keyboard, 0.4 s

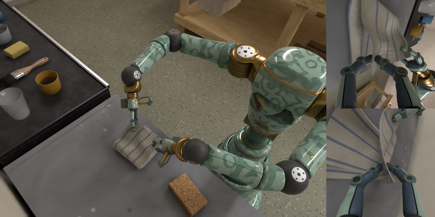R -66 663 443, 10 61 -79, -14 -77 -62, 1, tips 0 -1 96, 0 11 98. L -4 661 381, -65 61 45, -53 -79 30, 0, tips 0 -4 95, 0 -14 96. Camera 1651, 3 78 62, 100 -4 0

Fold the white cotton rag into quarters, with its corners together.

R> d17 f20 w17 k6 j6 x1 L> d16 f20 w16 k6 j4
